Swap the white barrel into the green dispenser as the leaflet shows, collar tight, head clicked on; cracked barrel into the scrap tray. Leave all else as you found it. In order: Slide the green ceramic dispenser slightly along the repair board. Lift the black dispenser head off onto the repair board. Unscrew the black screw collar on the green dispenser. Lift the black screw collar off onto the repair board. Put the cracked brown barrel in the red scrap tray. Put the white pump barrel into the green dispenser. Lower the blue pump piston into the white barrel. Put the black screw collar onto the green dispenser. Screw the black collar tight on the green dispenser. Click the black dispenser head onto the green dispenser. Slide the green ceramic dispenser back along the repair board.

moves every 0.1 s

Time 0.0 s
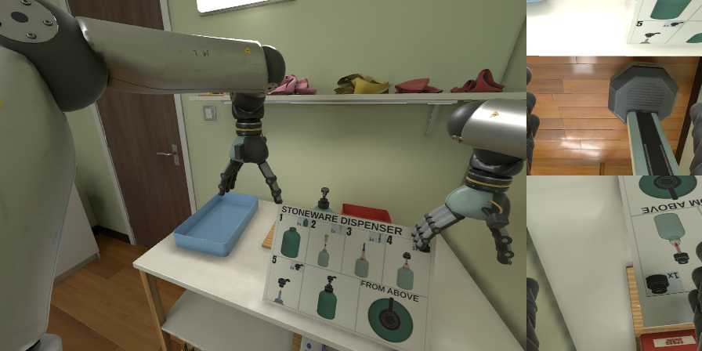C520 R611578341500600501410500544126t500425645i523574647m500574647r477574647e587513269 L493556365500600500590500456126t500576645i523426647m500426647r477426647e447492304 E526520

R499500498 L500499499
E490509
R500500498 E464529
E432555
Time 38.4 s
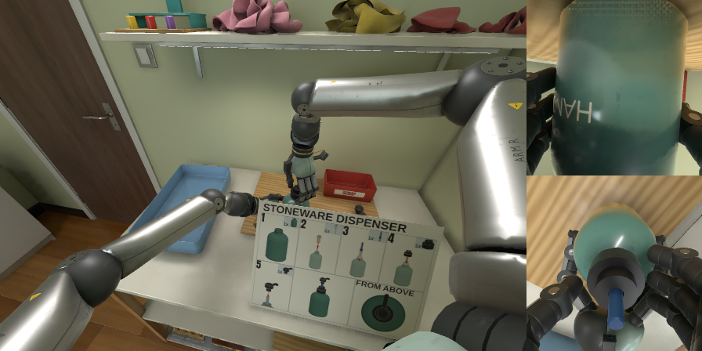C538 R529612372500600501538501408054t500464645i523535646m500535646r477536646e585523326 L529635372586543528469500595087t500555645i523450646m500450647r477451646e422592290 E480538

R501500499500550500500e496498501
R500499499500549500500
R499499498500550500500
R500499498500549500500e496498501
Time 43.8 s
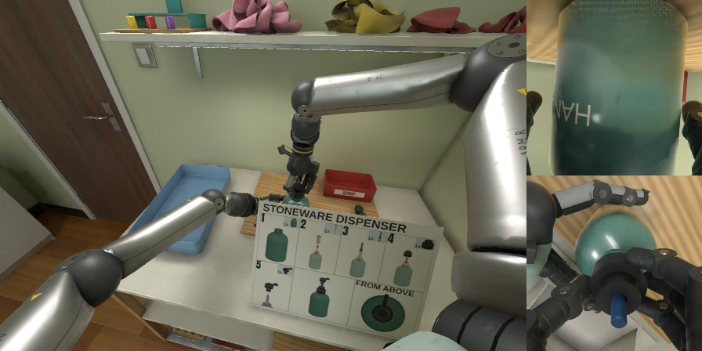C538 R529611372500600500573500568039t500474644i523519645m500531647r477522645e582517324 L530635372586543528469500595123t500571646i523405635m500430648r477405635e422592290 E480538

Li500489492r500492494
Lt500504499i500495496r500494495
R499497499 Lt500499499m500501500
R499489499500503500500 L497497498t500494499m500505500
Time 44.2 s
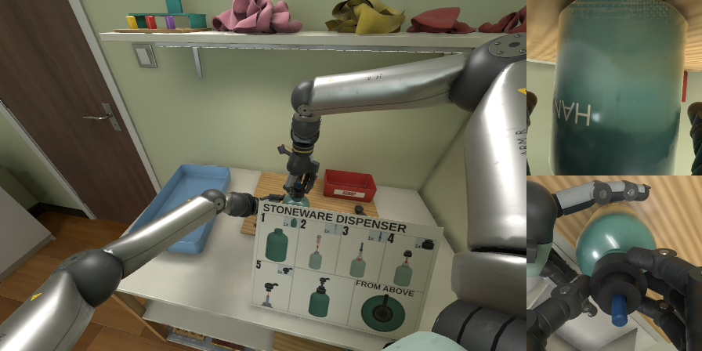C538 R529611372500600500573500568039t500474644i523519645m500531647r477522645e582517324 L529635372586543528469500595126t500572645i523398629m500427647r477398630e423592290 E480538

R499479498500505500500 L494494497t500490500m500509500
R499472498501507500500 L492492496t500490500m500510500
R500469498501508500500 L491491495t500491500m500510500
R505470499500509499500 L489490495t500493500m500511500
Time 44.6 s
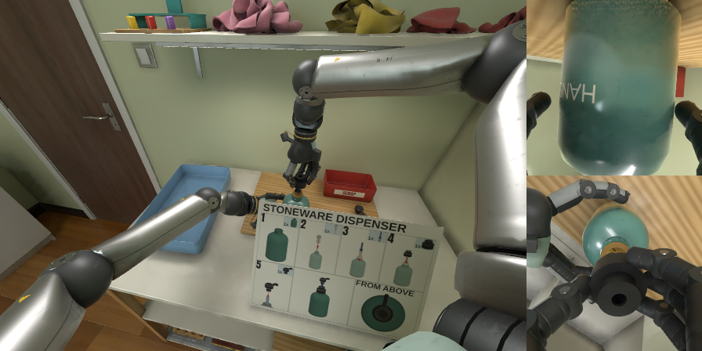C538 R529599372500600501580499560039t500474644i523519645m500531647r477522645e582513321 L526632370586543528469500595103t500561646i523398629m500440647r477397629e419591289 E480538

R512473499501511499500 L487488495t500494499m500511499
R526485499503512500500t500525491i500493498 L487487495t500495499m500511499
R538499499504513500500 L488486495t500494500m500510500
R543508501504514500500 L490484495t500493500m500511500
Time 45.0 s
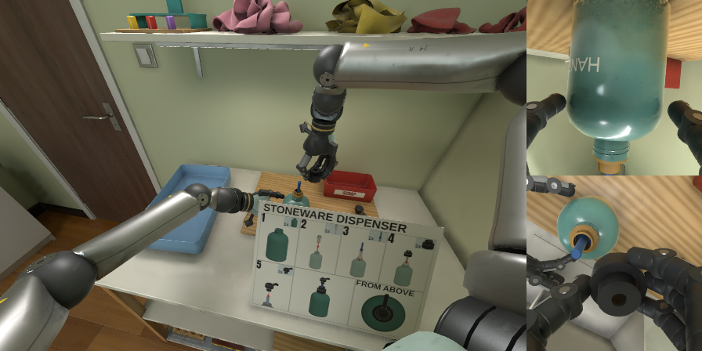C538 R540594372501600504589498546039t500474644i523519645m500531647r477522645e591512317 L521627369586543528469500595087t500556645i523398629m500451646r477397629e413589288 E480538

R541514505503514500500 L490483496t500492500m500511500
R531522511501514499500 L492482497t500491500m500512500
R522529517500514499500 L493482498t500491500m500512500
R514534522499514500500 L496481498t500491500m500512500
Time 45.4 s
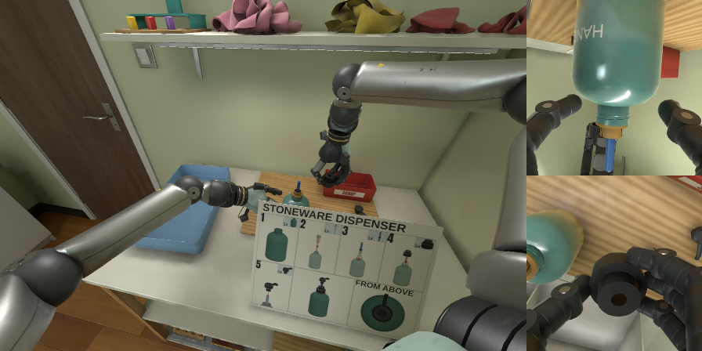C538 R555606378502600505597497523039t500474644i523519645m500531647r477522645e599519317 L517619368586543528469500595062t500546645i523398629m500466647r477397629e409586287 E480538

R508536523499513501500e486515518 L498480498t500492500m500512500
R504537524499512501500 L500480499t500492500m500512500
R503536523499512501500e482523521 L501480499t500491500m500505500
R503537521498513501500e483530521 L502481499t500489500m500505500
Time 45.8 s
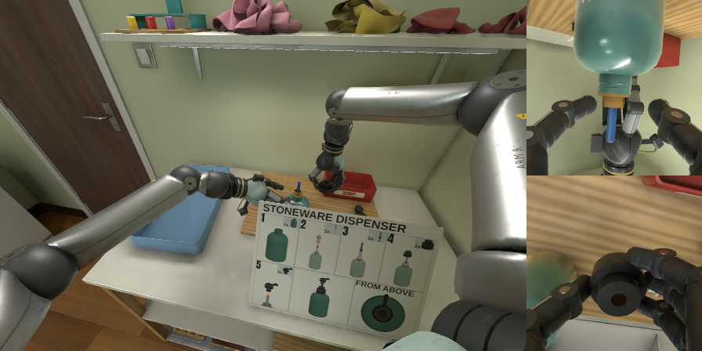C538 R557622389501600502600499504039t500474644i523519645m500531647r477522645e592527324 L518611368586543528469500595042t500537645i523398629m500478647r477397629e408583288 E480538

R502540519499513501500e484531519 L502482499t500488500m500503500
R501541513500512501500e489532515 L501485500t500488499
R500540507500512500500e492533512 L501487499t500497500
R500534502500510500500e494526508 L501490498t500494498i500501501m500511497r500501501
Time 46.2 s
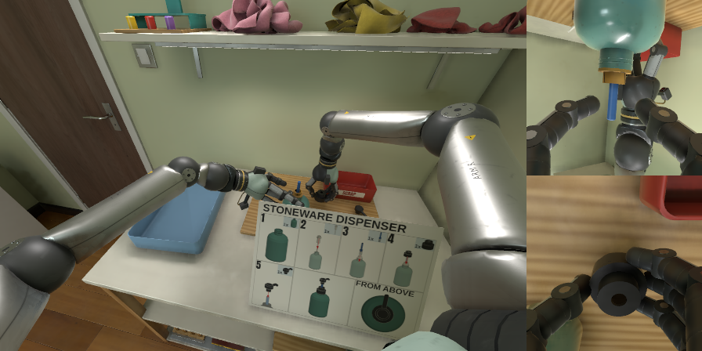C538 R558641395501600500599499485039t500474644i523519645m500531647r477522645e588541331 L519605368586543528469500595029t500527645i523398629m500480646r477397629e408579289 E480538

R500526500501508500500e497520505 L501492498t500498500i500500499m500501500r500500499
R500512499i500493497r500488496 L500495499t500495500m500498501
Li500499499
R499498498 Lt500496499i500498498m500506498r500499499
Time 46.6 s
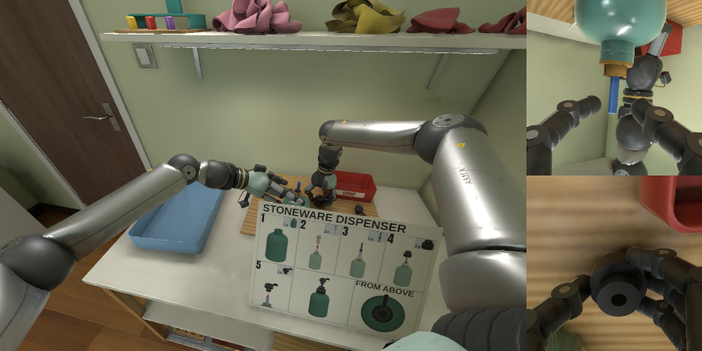C538 R558646395501600500598500480039t500474644i523518644m500531647r477522645e588546332 L519604368586543528469500595024t500523645i523400632m500481647r477401632e408578289 E480538

Lt500498500m500499500
R499500499 L501499499i500496496
R499504499499500499500 L509498501i500496496
R499508499 L517498503i500497498r500496496
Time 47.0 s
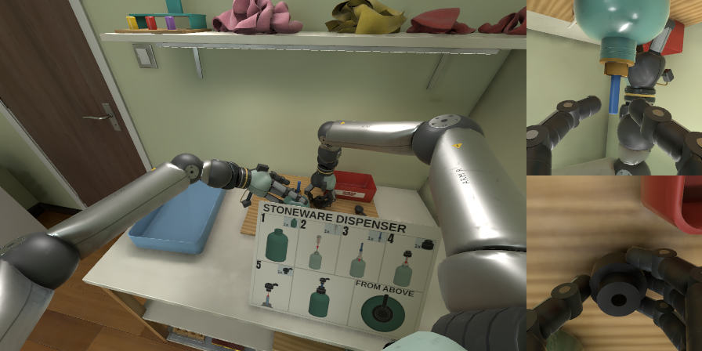C538 R558647395501600500598499480039t500474644i523518644m500531647r477522645e587546332 L521604369586543528469500595023t500522645i523400632m500481646r477401633e410578290 E480538

R500507499 L519498504
R500504498 L516499503i500497497
L509499501
Li500499499
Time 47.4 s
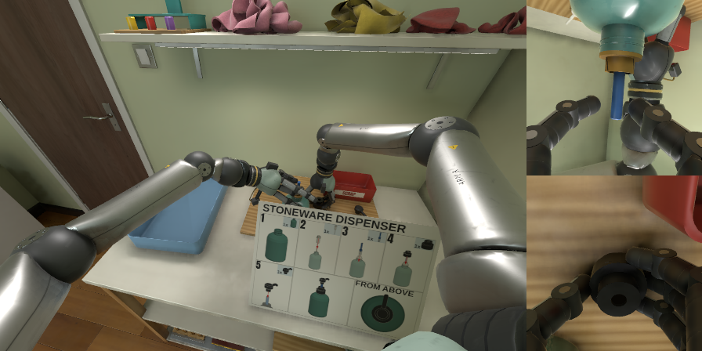C538 R558649395501600500598499480039t500474644i523518644m500531647r477522645e586547333 L527603370586543528469500595023t500521645i523398629m500481647r477402633e415578292 E480538

hold
Lr500496496
Rt500521493i500495498m500478494r500494498
Rt500514499i500503501m500485498r500500501
Rt500493506i500529507m500506504r500524506
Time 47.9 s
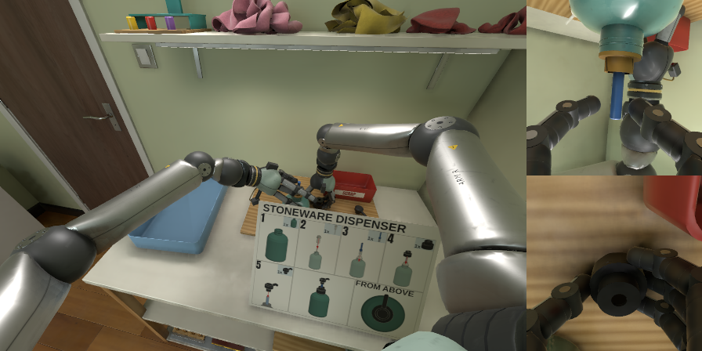C538 R558649395501600500598499480040t500474645i523521645m500532647r477524646e586547333 L527603370586543528469500595023t500521645i523397629m500481647r477402633e416578292 E480538

Rt500466505i500561500m500530503r500556500 Lr500496496
Rt500454500i500569489m500538499r500566489
Rt500459498i500551483m500531497r500551483 Lr500494494
Rt500472495i500525487m500519496
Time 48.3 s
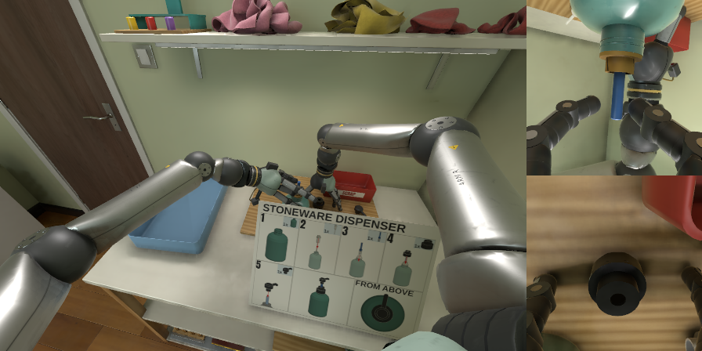C538 R558649395501600500598499480108t500439649i523586641m500565649r477585641e586548333 L527603371586543528469500595023t500521645i523397629m500481647r477402633e416578293 E480538

Rt500483495i500513491r500513491
Rt500487495i500509493r500510493 Lr500496496
R500497498500501499500t500494497i500507494m500499500r500508494 Lt500499500m500502500
R500486499500504499500t500504499m500495500 L501499498t500495500m500505500
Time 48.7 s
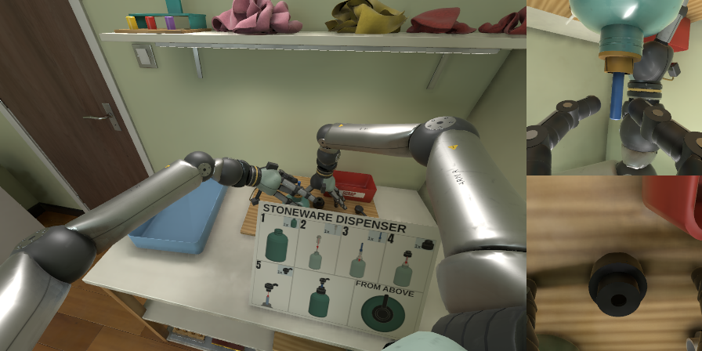C538 R558648395502600499598498479126t500423644i523601630m500572647r477602630e586547333 L527603370586543528469500595022t500521645i523397629m500481647r477401633e416578292 E480538

R499472499500508500500t500510500m500492499 L502499499
R499461498499512501500t500512500m500490499 Lm500505500
R499456497498514502500t500511500m500490499 Lt500495500m500505500r500496496
R497465495496514505500t500509500m500495500 Lt500495500m500505500
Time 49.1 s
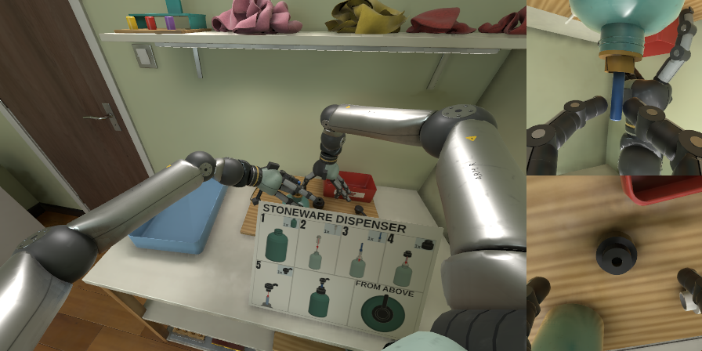C538 R558634395500600498593500464108t500435645i523602629m500561646r477603629e587541331 L528603370586543528469500595012t500517645i523397629m500487647r477402633e416578293 E480538

R495476492493513508500t500508500m500495500 Lm500505500
R495486491492512510500t500497501i500500501m500495501r500499501e497498501 Lt500495500m500505500
R495490492492510511500t500500501i500497503m500489501r500497502e498497500 Lt500498499m500504498
R496492493493508509500t500498500i500501500m500498500r500499500 Lt500496498i500503503m500509496r500498498
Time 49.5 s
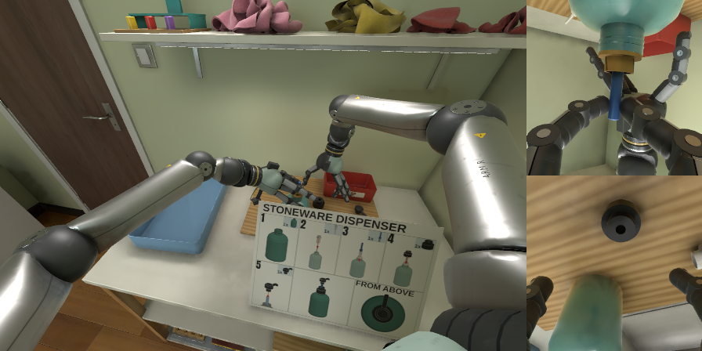C538 R555626391482598488584508446097t500438646i523601630m500553647r477601631e589539330 L528603371586543528469500595007t500514645i523398629m500489647r477402633e416578292 E480538

R496493494495506507500t500504499r500501499 Lt500493496i500506505m500513493r500501501
R497497495497503504500i500501499 Li500506505r500504503
Rt500503500i500499501m500496500r500500501 Lt500492497i500506505m500513495r500505504
R500499498t500501500i500501499m500501500r500500501 Li500506505m500512495r500506504
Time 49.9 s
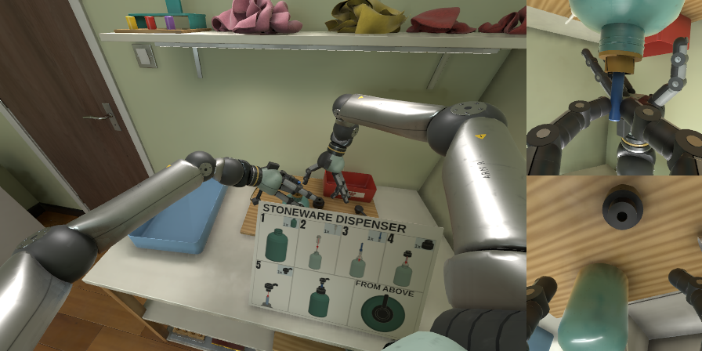C538 R554626390477596485581510442094t500441645i523601631m500553647r477603629e589540330 L528603370586543528469500595005t500513644i523404635m500491646r477406637e416578292 E480538

Rt500502500i500502498 Li500507505r500506504
Rm500499500 L499498498t500492497i500507505
R498497496498503503500t500505500m500494500r500501499 L499494498r500505503
R497494494496506506500t500508500m500490500 L500489499i500505503r500505503
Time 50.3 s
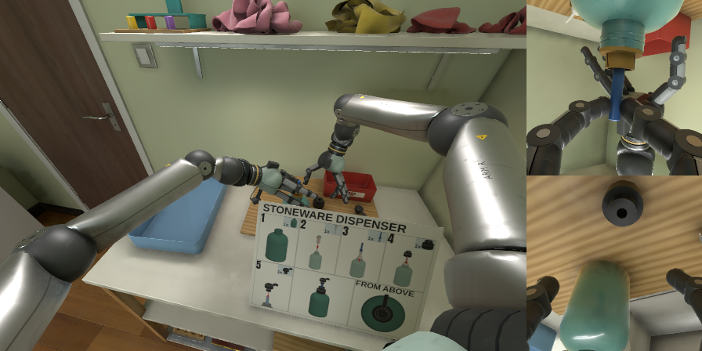C538 R554625389474595483579511440089t500444645i523601631m500551647r477602629e590540330 L528602370586543528469500595005t500513644i523411640m500491646r477413641e416577292 E480538

R496492492494508508500t500511500i500502498m500489500e501498499 L500486499
R495491490492510510500t500510500m500489500 L500484499
R494491490492510511500t500508500m500488500 L499478499i500503501r500502501
R494492490492510512500t500506500m500488500 L499471499
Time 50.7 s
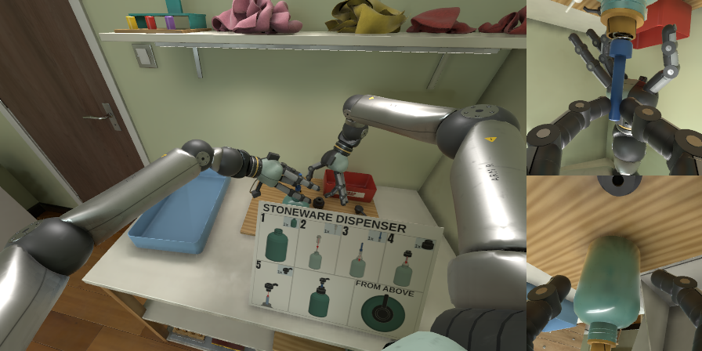C538 R552622387460589479569514429068t500453645i523600631m500539647r477603629e593541328 L528596371586543528469500595005t500513644i523415642m500491646r477416642e416574293 E480538

R494491490492510512500t500507500m500488500e510506496 L499467498i500503501r500502501
R495491490492510512500t500507500m500495500e513505494 L497469498i500504502r500502501
R494491489491511512500t500509500m500495500e514511494 L486482499i500505502
R494492489491511512500t500510500m500496500e516515493 L475498501
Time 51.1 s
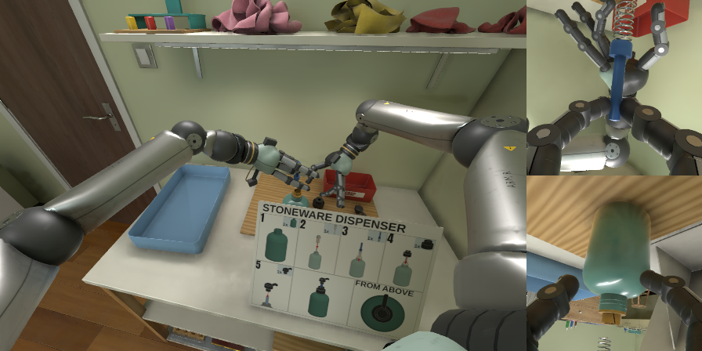C538 R549618382439575476552516416049t500462645i523600631m500529647r477603629e600544325 L524585371586543528469500595005t500513644i523421644m500491646r477418644e414567294 E480538

R493492489492510512500t500511500 L469509502
R493491490492510512500t500502499i500502498m500496499 L469515502
R494492489492510512500t500505499i500500499m500491498r500497503 L470517501
R494492489492511512500i500502498m500499500r500501500 L470517501
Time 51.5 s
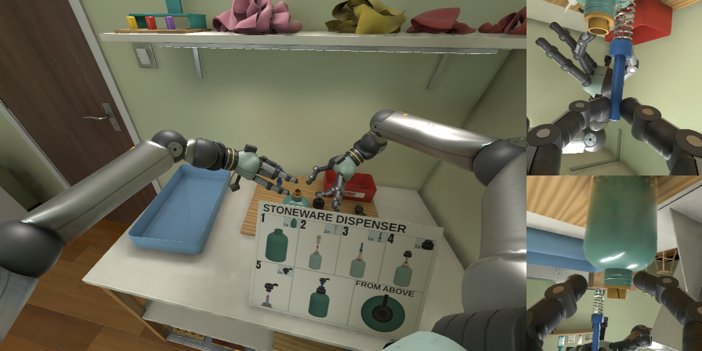C538 R546615378423560478536513407036t500468645i523599633m500522646r477602630e610551319 L511591372586543528469500595005t500513644i523422645m500491646r477418644e406571290 E480538

R494491489492511512500t500501500i500503497m500501500 L470516501
R494491490492510512500t500505499i500503497m500497499r500499500 L470516501
R494492490492510511500t500503500i500504496m500502500r500501499 L471515501
R494492490492510511500r500502498 L473514501
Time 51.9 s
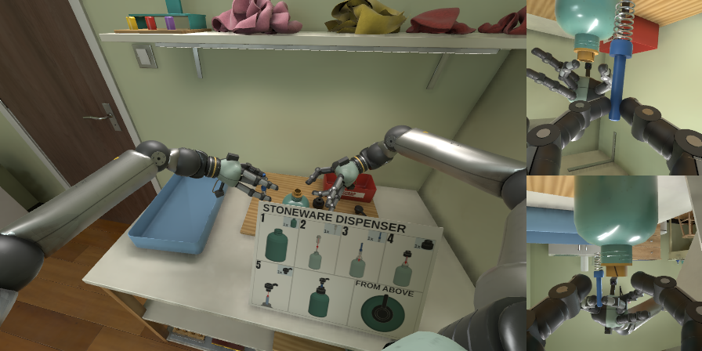C538 R543611375411544485519505402033t500472644i523598633m500522646r477600632e620559309 L498599373586543528469500595005t500513644i523422645m500491646r477418644e400574286 E480538

R496492491493509510500i500504496m500504501 L479511500
R497494493495507508500 L485508500
R498496496 L493504499
hold
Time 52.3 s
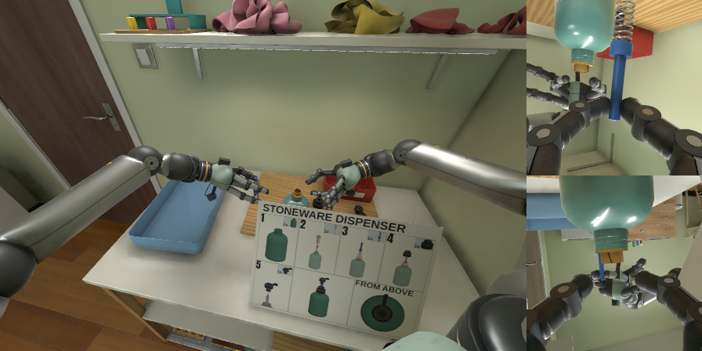C538 R542609373407535490511501401035t500473645i523598634m500525646r477601631e626562302 L493602374586543528469500595005t500513644i523422645m500491646r477418644e397575285 E480538

L499499499
R499500498i500504496
hold
hold
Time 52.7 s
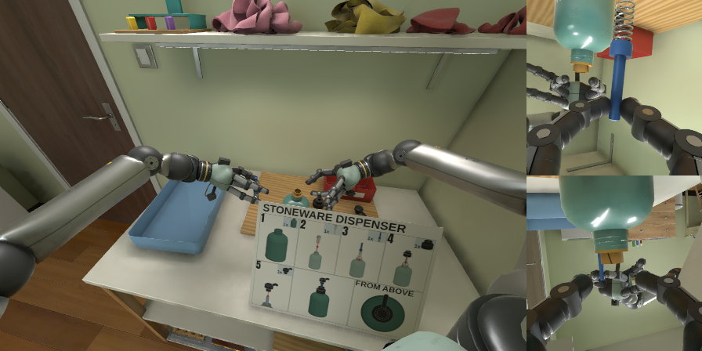C538 R542609373407535490511501401035t500473645i523597634m500525646r477601631e626562301 L493602374586543528469500595005t500513644i523422645m500491646r477418644e397575284 E480538

R489504497
R478509495
R475510495i500504497
R480507496
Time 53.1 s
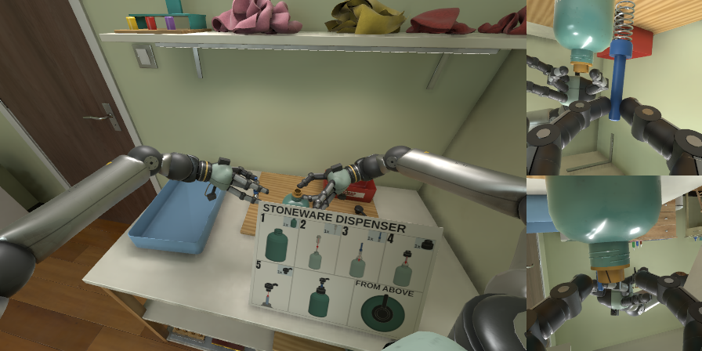C538 R535612372407535489512500401035t500473645i523597634m500525646r477601631e625563303 L493602374586543528469500595005t500513644i523422645m500491646r477418644e397575284 E480538

R488503497
Ri500504496
hold
Ri500504497
Rt500501500i500503497m500499500r500502498
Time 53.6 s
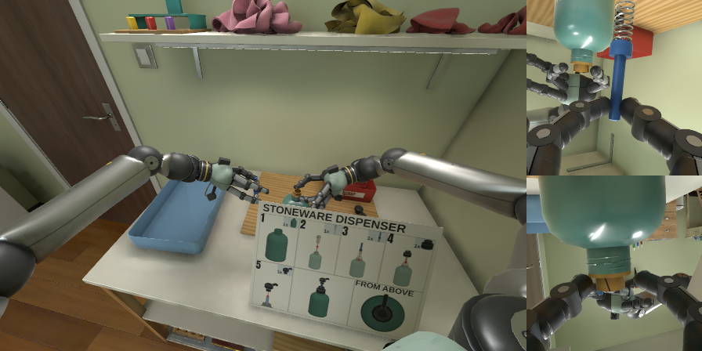C538 R532613372407535490511501401035t500473645i523599632m500525646r477601631e625564303 L493602374586543528469500595005t500513644i523422645m500491646r477418644e397575284 E480538

R498499498t500505500i500503497m500495500
R496500499t500508500m500492500
Rt500511500m500489500
Rt500499500m500495500
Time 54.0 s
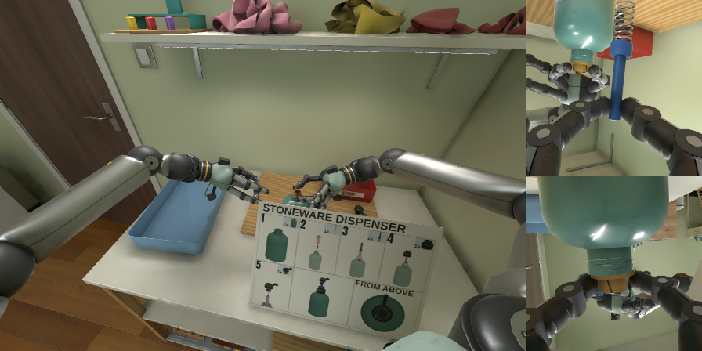C538 R532613372407535490511501401026t500477645i523602629m500520647r477600631e624564304 L493602374586543528469500595005t500513644i523422645m500491646r477418644e397575284 E480538

Rt500506498i500498502m500490497r500501499
R499498498t500512495i500494505m500482492r500498501
R499491498t500519493m500474488r500495504
R499480498t500515495i500494505m500480491r500494505
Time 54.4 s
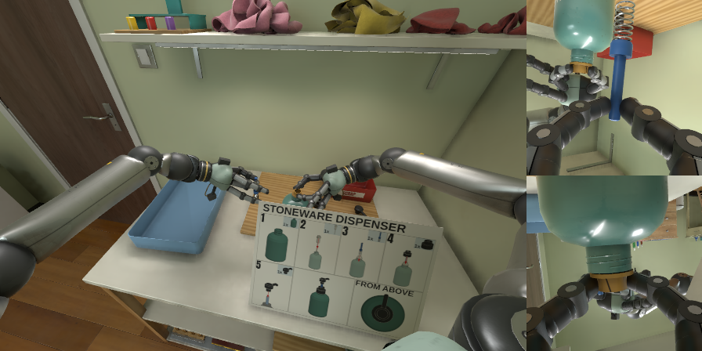C538 R532612372407535490511501401019t500479644i523598633m500516646r477596635e625564303 L493602374586543528469500595005t500513644i523422645m500491646r477418644e397575284 E480538

R499467498t500509497i500494505m500487495r500495504
R499459499t500507498i500493505m500489496r500496502
R500453499i500493505r500497502
R500451498i500493504
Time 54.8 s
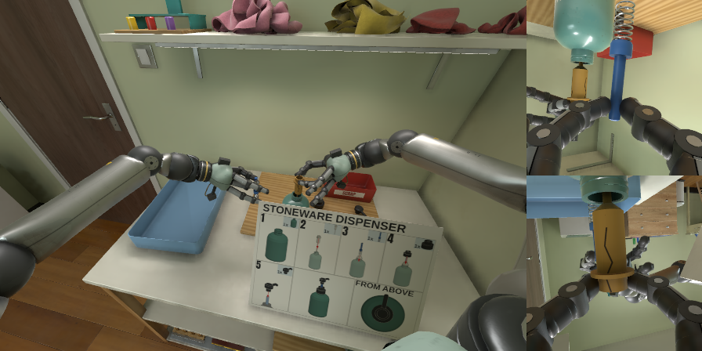C538 R532596372407535490511501401020t500479644i523591638m500517646r477589640e626561302 L493602374586543528469500595005t500513644i523422645m500491646r477418644e397575284 E480538

R499451498i500493504r500495503
R500454499500500499500i500494503m500490496r500496502
R507469500500502495500i500494503
R515487501501503489500t500508498i500495503m500488496r500497501
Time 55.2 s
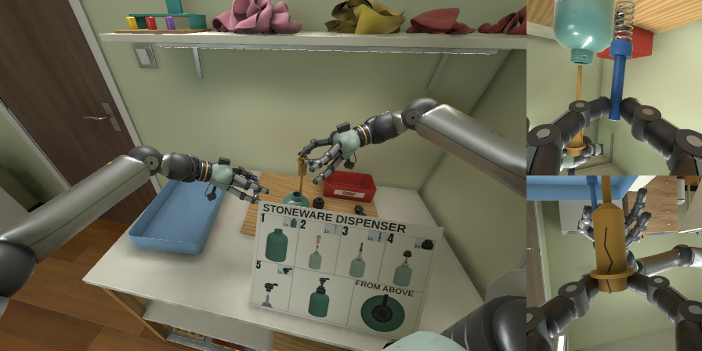C538 R533578372408538491510500400020t500479644i523583642m500517646r477585642e626557302 L493602374586543528469500595005t500513644i523422645m500491646r477418644e397575284 E480538

R520503501502504486500t500507498i500495502m500490496r500496502
R522514501502505484500t500509497m500487495r500495502
R524519502502505482500t500507498m500490497r500495502
R523520504502505482500t500509497i500499501m500487495r500496502
